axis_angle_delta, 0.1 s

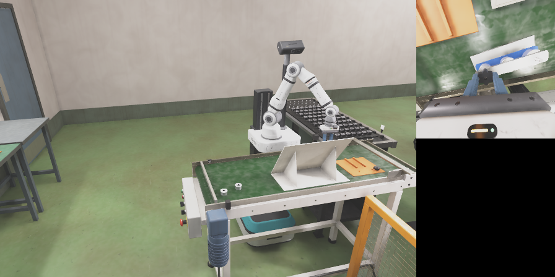R 383 270 101, 0 0 -100, -13 -99 0, 32. Base. Camera 1935 -857 932, -90 17 -41, 20 98 -3

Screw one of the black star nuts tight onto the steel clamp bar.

position: 0.0 0.0 0.0; rotation: 0.00 0.00 -1.00 20.0; gripper: 2.0
base: 0.0 0.0 0.0
